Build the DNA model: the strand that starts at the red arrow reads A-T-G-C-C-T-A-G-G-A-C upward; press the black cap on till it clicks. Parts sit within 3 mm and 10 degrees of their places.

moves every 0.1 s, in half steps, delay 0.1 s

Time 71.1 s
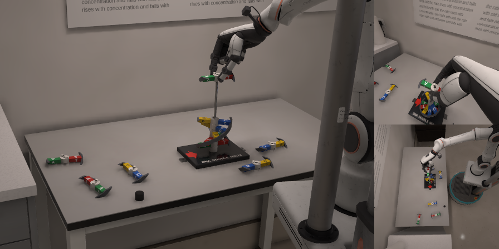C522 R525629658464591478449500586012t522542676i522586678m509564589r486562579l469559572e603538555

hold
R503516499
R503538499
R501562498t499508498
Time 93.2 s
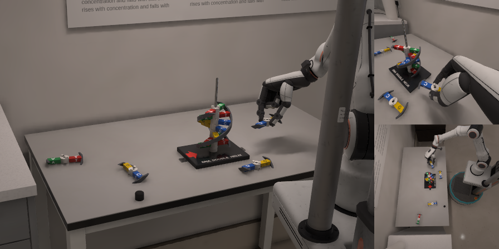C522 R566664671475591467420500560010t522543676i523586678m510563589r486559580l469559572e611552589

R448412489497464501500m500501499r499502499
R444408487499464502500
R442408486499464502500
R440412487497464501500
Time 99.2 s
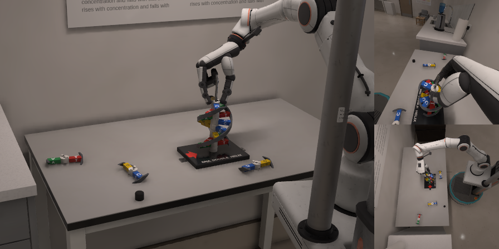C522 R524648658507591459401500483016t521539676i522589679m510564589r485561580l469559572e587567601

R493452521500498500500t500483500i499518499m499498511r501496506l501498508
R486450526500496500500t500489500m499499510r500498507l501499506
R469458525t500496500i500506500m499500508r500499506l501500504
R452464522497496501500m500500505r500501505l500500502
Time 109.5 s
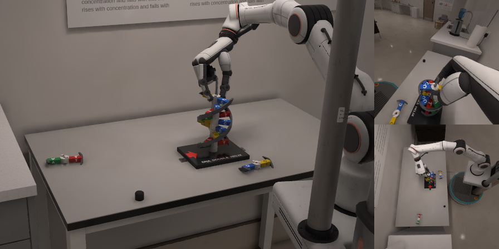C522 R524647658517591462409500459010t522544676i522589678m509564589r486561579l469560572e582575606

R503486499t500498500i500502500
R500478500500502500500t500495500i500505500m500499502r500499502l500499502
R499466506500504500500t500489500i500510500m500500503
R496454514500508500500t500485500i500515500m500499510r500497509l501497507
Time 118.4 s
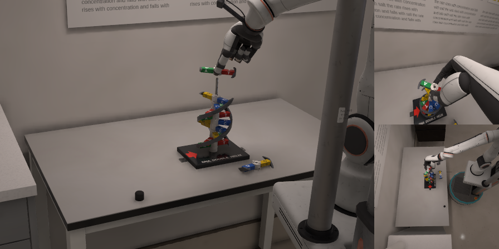C522 R525623658458591507516500599010t522544676i523587678m509564589r486560579l469559572e609536539

R502504501500498500500
R502506501t502516496i502484495r499501500
R504508502500498500500
R502510501
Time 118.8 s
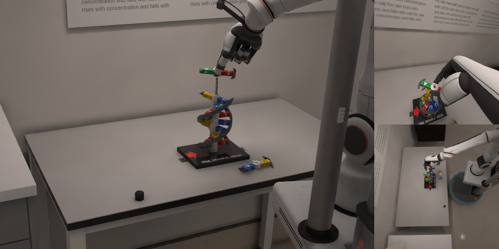C522 R525624658458591506515500599011t522543676i522587678m509564589r485561580l469559572e608536540

R503510499
R501510498
R503510499
R503510499
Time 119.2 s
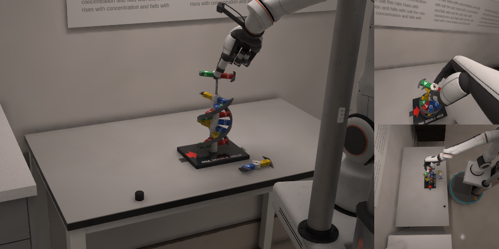C522 R525627658458591506514500599011t522543676i522587678m509564589r485561580l469559573e608536540

R503510499
hold
hold
hold
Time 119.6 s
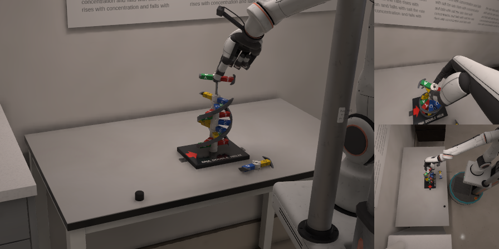C522 R525629658458591506514500599011t522543676i522587678m509564589r485561580l469559573e607536541

hold
R501516498500498500500
R501534498500496500500
R503546499500496500500
R503542499502496501500
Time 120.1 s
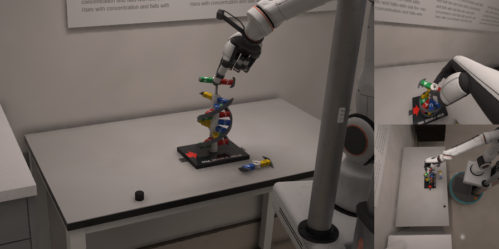C522 R525635658458591505512500599011t523543676i522587678m509564589r485561580l469559573e606536543

R503534499
R503520499
R503514499
R503508499
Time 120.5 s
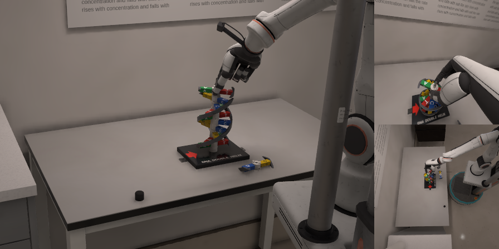C522 R525641658458591505511500599011t523543676i522587678m509564589r485561580l469559573e605536545

R503502499
R503500499
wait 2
Rt500508498i501492498
R503498499t499500500i500499500
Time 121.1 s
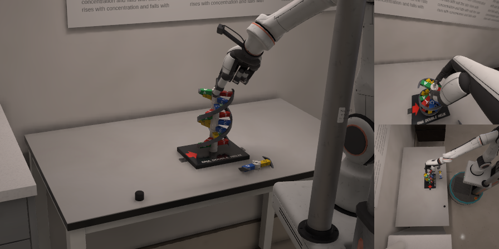C522 R525641658458591505511499599011t523543676i522587678m509564589r485561580l469559573e604536545

R503496499t500499500i500501500
R502494501t500499500i500502500
R500488500t500498500i500502500
R503480497t500498500i499502500
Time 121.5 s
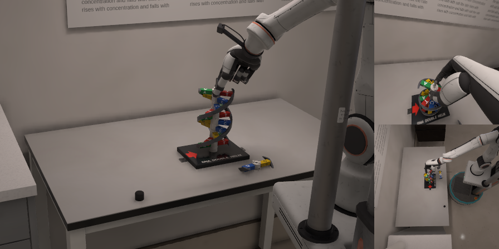C522 R525640658458591505511500599014t522541677i522589678m509564589r485561580l469559573e605536545

R511466496500496500500t500492500i500509500m500498506r500499502l501498503
R517456497500494500500t499487500i499514500m500500506r500497509l501496505
R527448495500492500500t499484500i499517500m500499506r500499507l501497507
R537450491500488500500t499490500m500497507r500499504l501499504
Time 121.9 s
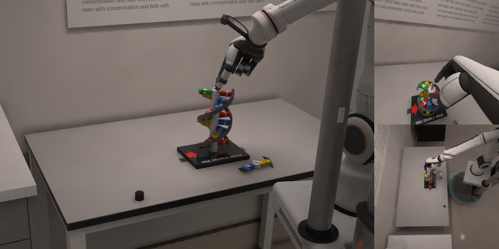C522 R528632657458591504507499600033t522528677i521603679m509564595r486558587l469556578e608536540

R550460488500484500500m500498510r500500503l501500502
R556472484500482500500m500500508r500500503l501500502
R557482482500482500500m500501505r500500503
R554500479500480500500r500500503l500500502
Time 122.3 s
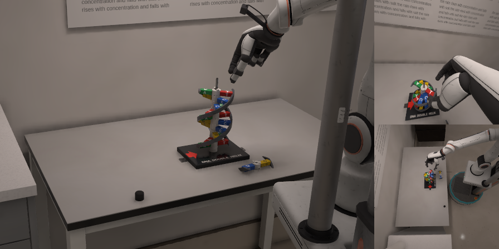C522 R540625654458591499495499600040t521524677i521609678m509562604r486559590l470555581e612536532

R551526475500478500500l500500503
R549540474500478500500r500499502
R545554475500476500500r500499502l501500502
R538566476500476500500
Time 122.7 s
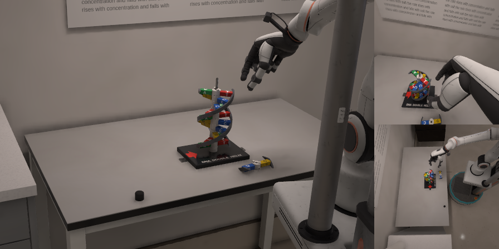C522 R550633648458591492479499598040t521524677i521609678m509562605r486558593l469555584e611536530

R533582476500474500500
R526590477501472498500
R522598477501470498500
R516600479501470498500
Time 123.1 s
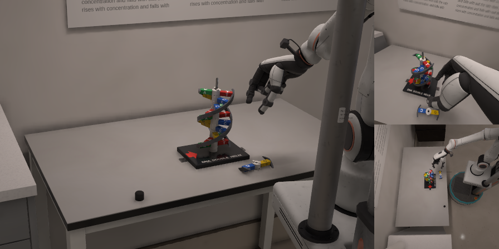C522 R556653642461591483459500591040t521524677i521609678m509562605r486557593l470555584e609536542

R514602480501470498500
R509602480500470500500
R508596484500474500500
R506582487500478500500
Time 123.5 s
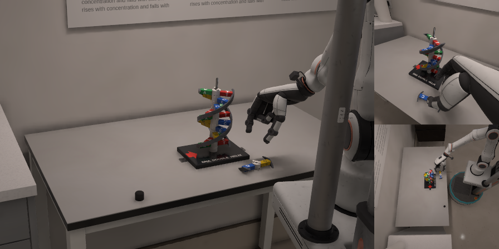C522 R558675637466590474439500579040t521524677i521609678m509562605r486557593l470555584e608540564

R505564489501484498500
R503544493501492498500
R500522496502496501500
R501508498
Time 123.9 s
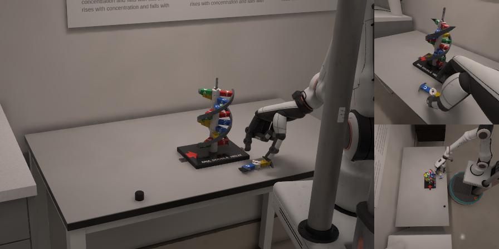C522 R559686636469590471432500574040t521524677i521609678m509562605r486557593l470555584e608544575

R501500498
hold
hold
hold
R501510498t500507500i500493500
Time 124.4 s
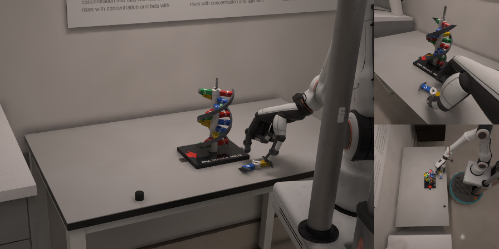C522 R559686636468591472433500574040t521524677i521609678m509562605r486557593l470555584e608544575

R502520496t500512500i500487500
R502530496t500513500i500486500
R503532499501500498500t500512500i501486500
R503528499t500511500i501485500
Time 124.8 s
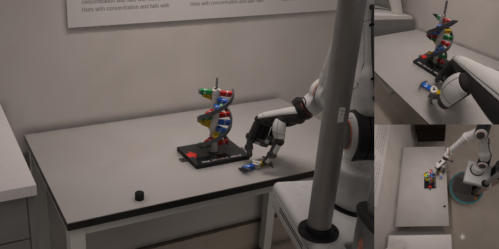C522 R559691635469590471432500574022t521536677i521596679m509562605r486557593l470555584e608547580

R501518498t500511500i500492500
R501510498t500506500i500496499
Rt500504498i501493497m500500499r500500499l500500499
Rt500509496i502486495m500499495r500500496l501501497
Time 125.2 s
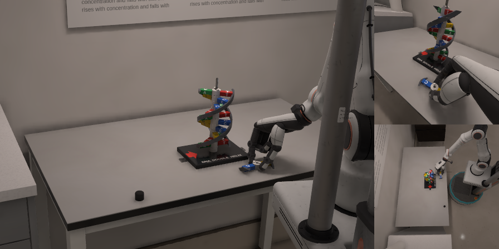C522 R559694635469591471432500574010t522544678i522588679m509562605r486557593l470555584e608548582

Rt500514495i503483494l501501496
Rt500513496i502486496m500500495r500500496l501501496
Rt500514496m500500495r500500496l501501496
R500496500t500515496i502486496r500501496
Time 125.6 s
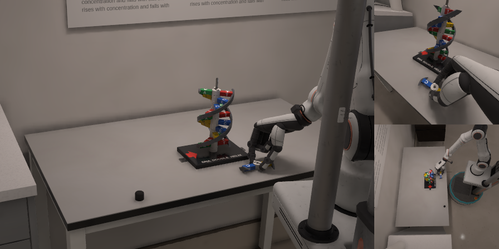C522 R559695635469591472432500574009t522543676i522585678m509562600r486557589l470556580e608548582

R500484500m500500496r500501496l500501497
R501466498m500500496r500501496l500501497
R499444497
R496428498m500500496r500501496l500501497
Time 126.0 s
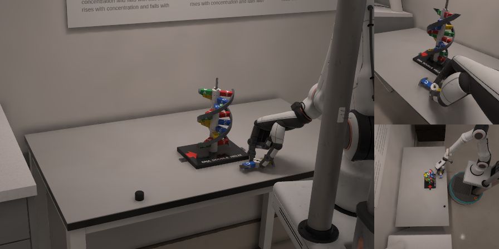C522 R559688635469591472433500574009t522543676i522585678m509562594r486558583l470558575e608545576

R495414497
R493402497m500501496r499501497l500501498
R490396498
R487396500497498501500m500502498r499502499
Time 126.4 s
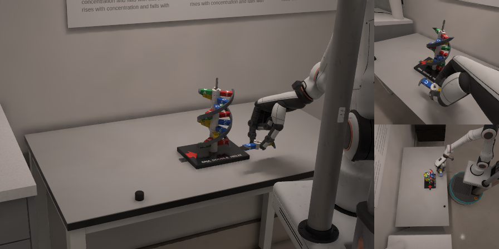C522 R558671635469591473433500574009t521543676i522585678m509563590r486559580l469559573e608538559

R483400503
R481402507
R477400511
R474402514499500502500
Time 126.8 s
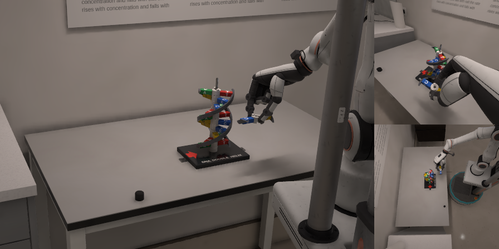C522 R554649637470591472433500574010t521543676i522585678m509564589r485561580l469559573e609536546

R467410520
R461412528
R455420536499500502500
R449430544499502502500
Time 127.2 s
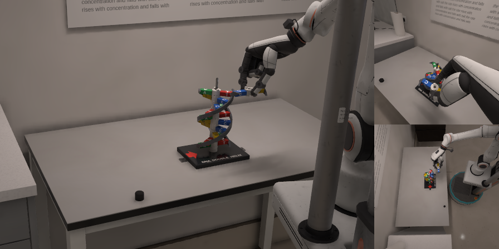C522 R546629642469591472433500574010t521543676i522585678m509564589r485561580l469559573e608536544

R441446552499504502500
R435462556
R440490549501502503500
R447512537501504503500
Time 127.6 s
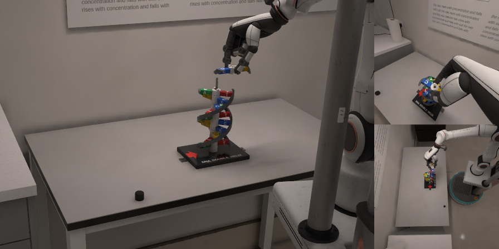C522 R532619654469591472434501575010t521543676i522585678m509564589r485561580l469559573e605538555

R466522522
R482520511
R496512505
hold
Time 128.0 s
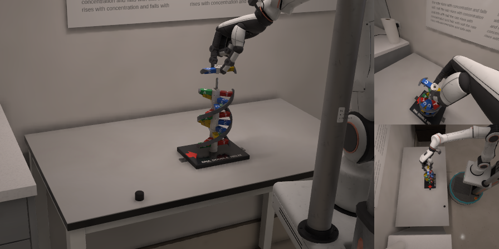C522 R525624659468591472435501576010t521543676i522585678m509564589r485561580l469559573e602539560

R503500497
hold
hold
R501498498
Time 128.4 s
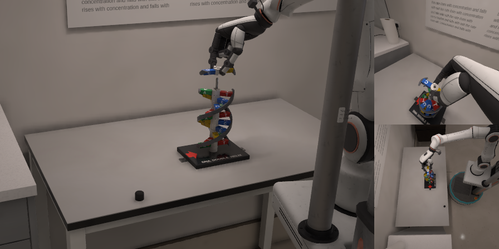C522 R525624658468591473436500576010t521543676i522585678m509564589r485561580l469559573e603539559

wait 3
R503502497
R503508497500502500500
R503510499
R501510498
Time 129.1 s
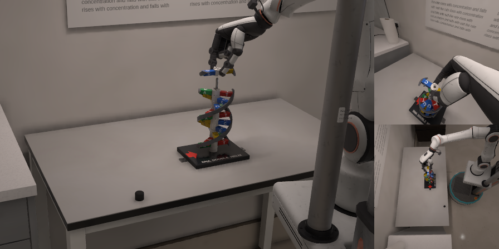C522 R525625658467591473436500577010t521543676i522585678m509564589r485561580l469559573e602539559

R501510498
R503508499
R503508499
R503510497
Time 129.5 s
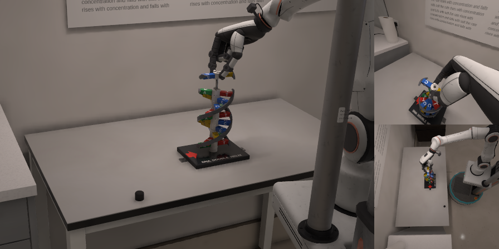C522 R525628659468591473436500577010t521543676i522585678m509564589r485561580l469559573e602539560

R502508496
hold
hold
R503516499
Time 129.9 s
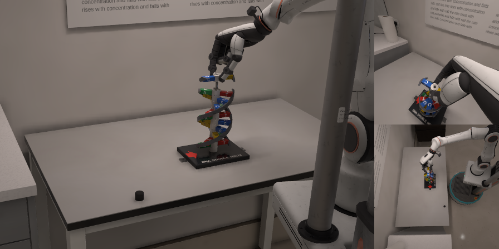C522 R525630658467591473436500577010t521543676i522585678m509564589r485561580l469559573e602539560

R501532498500502500500
R501532498
R502522496
R503512499
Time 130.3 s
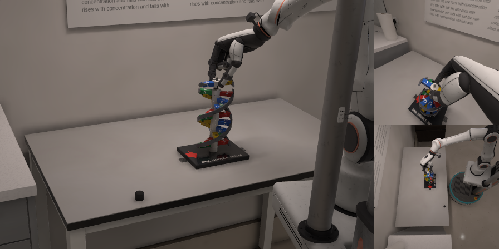C522 R525636658467591473437500577010t521543676i522585678m509564589r485561580l469559573e601540562

R503506499
R503502499
hold
hold
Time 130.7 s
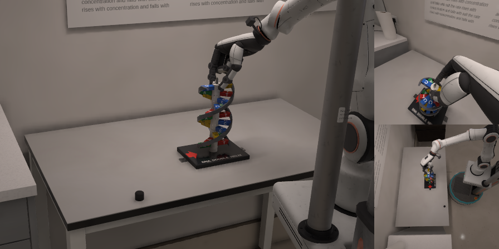C522 R525637658467591473437500577010t521543676i522585678m509564589r485561580l469559573e601540563

Rt500507498i501493498
R501498498t499500500i500499500
R501496498t500499500i500501500
R501494498t500499500i500502500
R502488496t500498500i500502500
R500478496t500498500i499502500
R496464494500498500500t500492500i499510500m500497504r500499502l501498503
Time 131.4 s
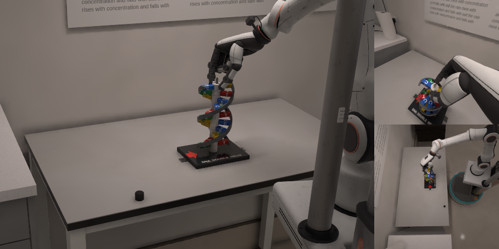C522 R525635658467591473437500578015t521540676i522588678m509564589r485561580l469559573e602539562

R492456490500496500500t500487500i499515500m500499505r500497509l501497505
R485454484500494500500t500484500i500518500m499499511r500499507l501497508
R477452474500490500500t500490500m499501507r500499504l500499505
R461458456500484500500m500500509r500500503l501500502
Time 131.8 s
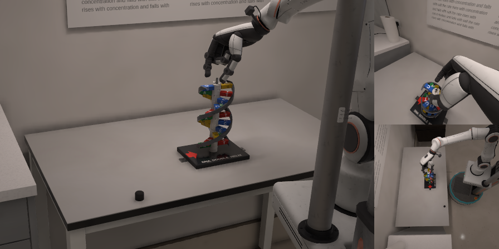C522 R522626656468591472434500575036t521526676i521605678m509562598r486559587l469556579e602539558

R445474437500480500500i500502500m500500506r500500503l501500502
R439500428500478500500m500499505r500500503l501500502
R442526425499480502500r500500503l500500502
R446544426499480502500r500500503l500500503
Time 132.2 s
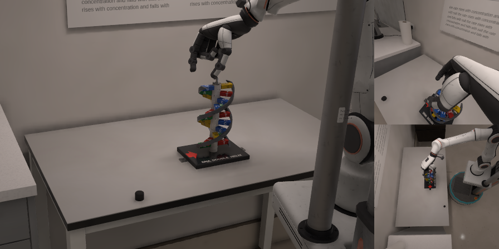C522 R510623642473591468424500565040t521523676i521609678m509562605r486558590l469556582e601538555

R450554428499482502500r500499502
R451560431499482502500r500499502l501500502
R453562434499482502500
R455562435499482502500
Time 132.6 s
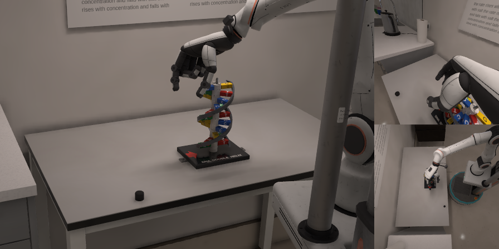C522 R498637624479591464414500551040t521523676i521609678m509562605r486557594l470556585e597539556

R455566435499484502500
R457568436499484502500
R457570436499482502500
R456568438502482501500
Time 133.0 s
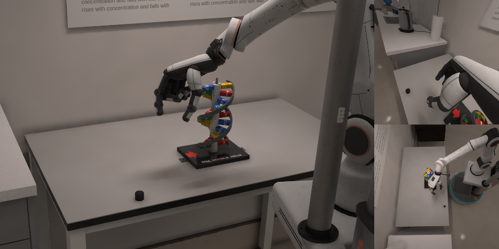C522 R489650611483591461409500541040t521524676i521609678m509562605r486557594l470556585e590541560

R458570439500484500500
R459572437499484502500
R458572439499484502500
R459572441501484503500
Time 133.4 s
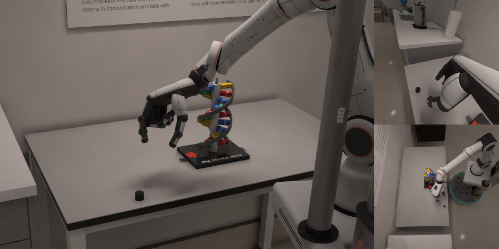C522 R480666597489591459404501527040t521524676i521609678m509562605r486557594l470556585e579546565

R461572442501484503500
R466566449499486502500
R472556461499488502500
R481542474
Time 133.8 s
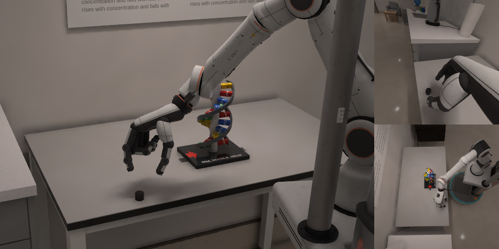C522 R472681585494591458401501515040t521524676i521609678m509562605r486557594l470556585e568552569

R492528485501498503500
R499514493
R501504498
R502500501500500500500
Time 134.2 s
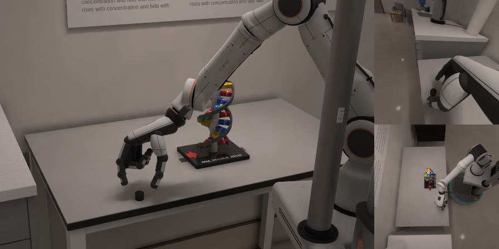C522 R470686582495591458401500513040t521524676i521609678m509562605r486557594l470556585e565554569

hold
hold
hold
R503508499t500506500i500494500
